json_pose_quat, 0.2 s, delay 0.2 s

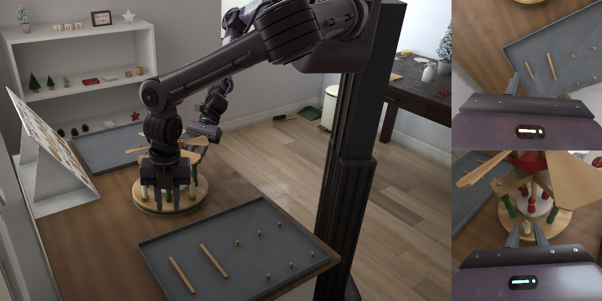R 424 4 82, 38 66 -65, 87 -50 0, 28. L 484 363 169, 0 0 -100, -100 1 0, 28. Base. Camera 410 1108 747, -7 -86 -50, -100 7 2
{"right": {"position": [0.424, 0.004, 0.082], "rotation": [0.209, -0.786, -0.457, -0.362], "gripper": 0.028}, "left": {"position": [0.484, 0.363, 0.169], "rotation": [0.001, -0.704, 0.710, -0.002], "gripper": 0.028}, "base": [0.000, 0.000, 0.000]}

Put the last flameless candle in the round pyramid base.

{"right": {"position": [0.432, -0.067, 0.109], "rotation": [0.212, -0.786, -0.440, -0.378], "gripper": 0.035}, "left": {"position": [0.484, 0.362, 0.170], "rotation": [0.001, -0.704, 0.710, -0.001]}}
